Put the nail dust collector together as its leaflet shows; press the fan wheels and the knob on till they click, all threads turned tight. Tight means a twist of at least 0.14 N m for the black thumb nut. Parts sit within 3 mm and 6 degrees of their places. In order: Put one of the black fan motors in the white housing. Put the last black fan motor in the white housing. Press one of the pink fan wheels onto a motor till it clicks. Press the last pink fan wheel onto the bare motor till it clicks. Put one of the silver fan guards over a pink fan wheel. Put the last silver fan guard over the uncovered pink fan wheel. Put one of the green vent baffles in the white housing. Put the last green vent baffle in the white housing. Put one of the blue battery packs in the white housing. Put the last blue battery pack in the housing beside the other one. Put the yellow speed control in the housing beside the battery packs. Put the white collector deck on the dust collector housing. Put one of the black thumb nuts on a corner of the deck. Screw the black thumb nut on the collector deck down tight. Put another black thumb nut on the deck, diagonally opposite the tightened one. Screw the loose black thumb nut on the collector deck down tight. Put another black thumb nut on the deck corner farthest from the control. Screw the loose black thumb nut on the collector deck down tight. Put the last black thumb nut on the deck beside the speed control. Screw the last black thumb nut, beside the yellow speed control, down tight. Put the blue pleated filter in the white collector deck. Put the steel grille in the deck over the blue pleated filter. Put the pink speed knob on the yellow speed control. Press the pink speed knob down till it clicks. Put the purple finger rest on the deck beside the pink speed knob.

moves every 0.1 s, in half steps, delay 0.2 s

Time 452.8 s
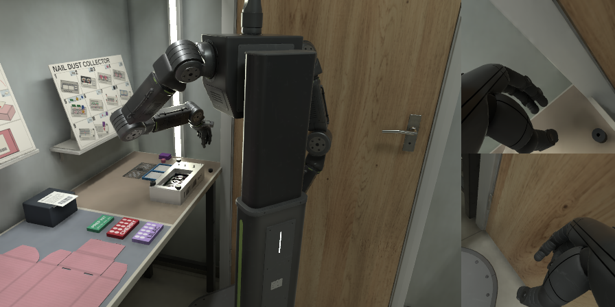C520 R555713569487597478492522597022t512515604i513564605m505537562r491534555l482533549e585596549 L478627606502600505472506404028t513481604i520441605m505440606r492466555l482467550e420578525

L521582491493498502500e533524506
L514550493495498503500
hold
hold
hold
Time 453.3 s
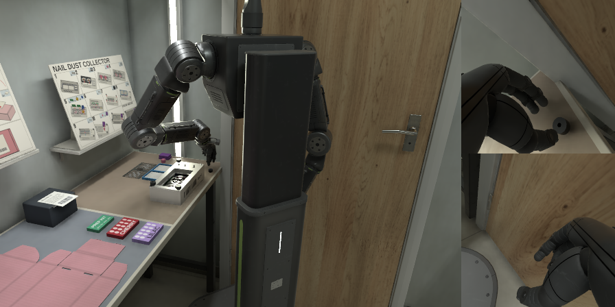C520 R555713569487597478492522597022t512515604i513564605m505537562r491534555l482533549e585596549 L481642604500600500473500404028t513481604i520441605m505440606r492466555l482467550e427583526

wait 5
L498512500
L498526500
L500536500
L500540500
L500534498500502498500
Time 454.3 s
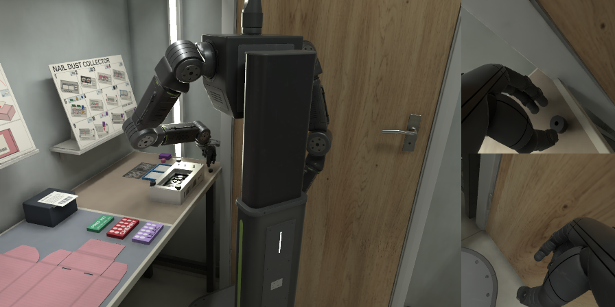C520 R555713569487597478492522597022t512515604i513564605m505537562r491534555l482533549e585596549 L481645604500600500473500404028t513481604i520441605m505440606r492466555l482467550e428584526

L500528498
L500516498
L500508498
hold
hold
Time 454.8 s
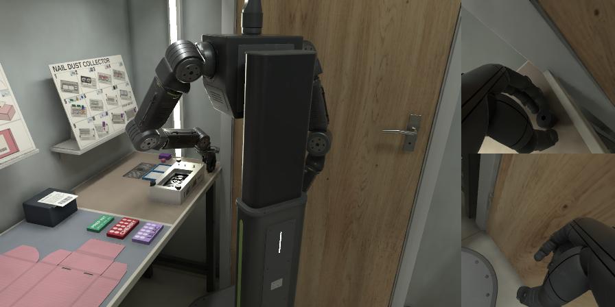C520 R555713569487597478492522597022t512515604i513564605m505537562r491534555l482533549e585596549 L481651605501600500472500404028t513481604i520441605m505440606r492466555l482467550e430585526

hold
Lt500495500i500505500m500506500
hold
Lt500495500i500506500m500506500
Lt500496500i500506500m500506500
Lt500496500i500506500m500506500
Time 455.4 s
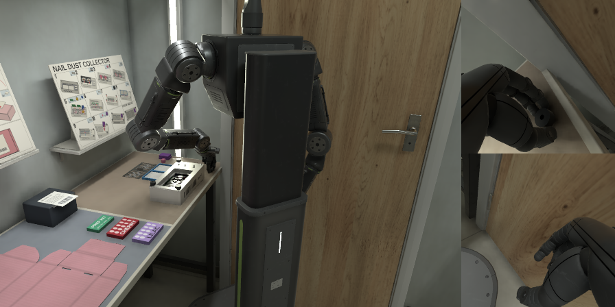C520 R555713569487597478492522597022t512515604i513564605m505537562r491534555l482533549e585596549 L481651604501600500472500404018t513476604i520445605m505446606r492466555l482467550e430585526

Lt500501500i500506500m500501500
Lt500495498i499502499m500502498
Lt501490497i499502498m500504497r500500498l500500498
Lt501488497
Lt501492498m500503499r500500497l500500498
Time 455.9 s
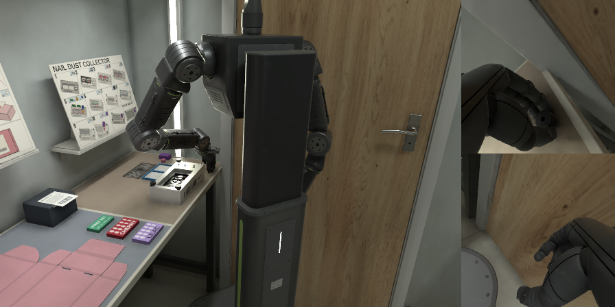C520 R555713569487597478492522597022t512515604i513564605m505537562r491534555l482533549e585596549 L481651604501600500472500404014t513476604i520449605m505449605r492466555l482467549e430585526

Li499504499l500500498
Lr500500498
Lr500500498l500500498
Lm500504498r500500498
Lr500500498l500499498
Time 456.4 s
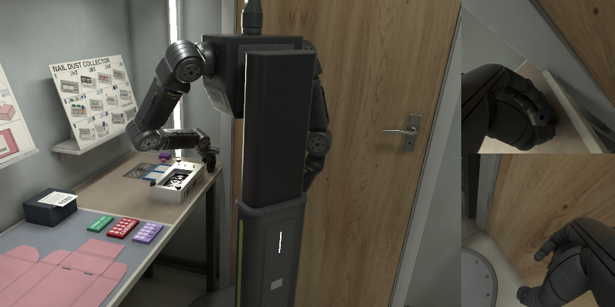C520 R555713569487597478492522597022t512515604i513564605m505537562r491534555l482533549e585596549 L481651604501600500472500404014t513475604i520448605m505448605r492466551l482467546e430585526

Lt500492498r500500498
L500496498500498500500r500499498l500499498
L499478496500496500500
L498456493500490500500t501491498m500504499l500499499
L491438485500478500500i499505499r499499499
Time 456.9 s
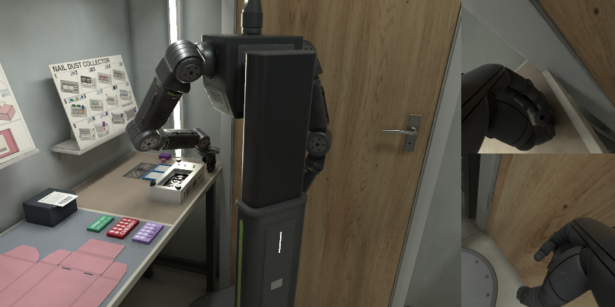C520 R555713569487597478492522597022t512515604i513564605m505537562r491534555l482533549e585596549 L481650604501600500473500404014t513475604i520448605m505448605r492466548l482466544e430585526

L485430476500466502500
L479432462500456502500t501490497m500506498
L473436452500452502500i499505498r500499499
L469446445500452500500e492506449
L467454442500452502500m500505498
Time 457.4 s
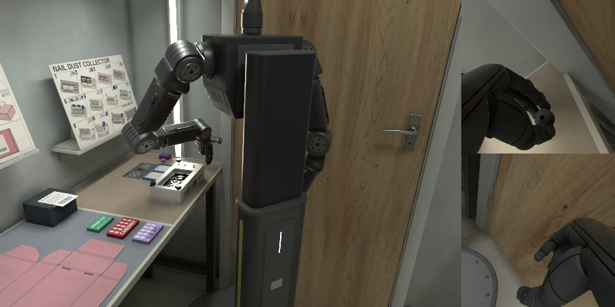C520 R555713569487597478492522597022t512515604i513564605m505537562r491534555l482533549e585596549 L478637599500600500496500400013t513474604i520448606m505448605r491465548l482465543e428586518

L470464447500458502500
L474474456500466502500
L485484471
L492494483500490500500
hold
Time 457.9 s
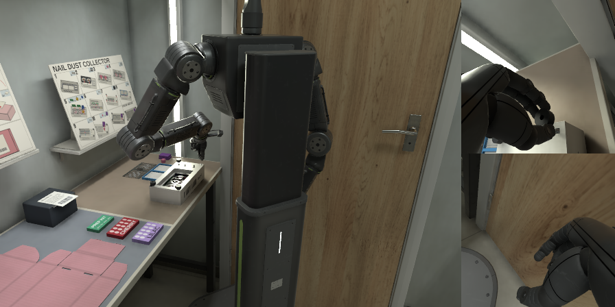C520 R555713569487597478492521597022t512515604i513564605m505537562r491534555l482533549e585596549 L472630589500600500523500403013t513474604i520448605m505448605r492464547l482465543e427587510

hold
hold
L500498500500500502500
hold
L502502500
L502506499501500502500
